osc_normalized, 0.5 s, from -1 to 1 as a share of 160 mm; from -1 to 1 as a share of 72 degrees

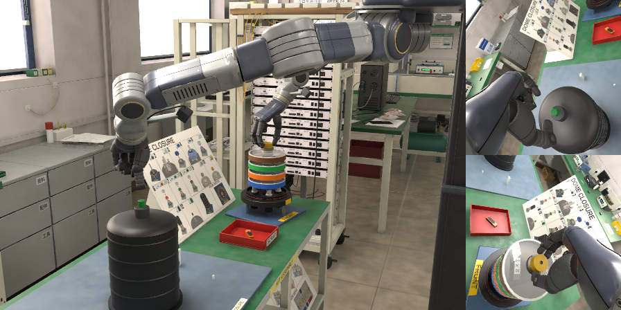R 480 -143 245, 0 -1 -100, 61 79 -1, 34, tips 15 22 124, 24 72 126, 6 71 125, -10 40 66, -21 39 60. L 510 508 279, 0 0 -100, -64 77 0, 30, tips 16 -16 107, 16 -78 107, 7 -44 74, -10 -40 66, -21 -39 59. Base. Camera -111 1341 611, 42 -87 -25, -90 -44 0

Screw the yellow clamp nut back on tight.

[-0.003, 0.007, -0.001, 0.000, 0.002, 0.278, 0.30, 0.000, 0.000, 0.000, 0.000, 0.000, 0.000, 0.000, 0.000, 0.000, 0.000, 0.000, 0.000, 0.000, 0.000, 0.000, 0.000, 0.002, -0.001, 0.000, 0.000, 0.000, 0.38, 0.000, 0.000, 0.000, 0.000, 0.000, 0.000, 0.000, 0.000, 0.000, 0.000, 0.000, 0.000, 0.000, 0.000, 0.000, 0.000, 0.000, 0.000]
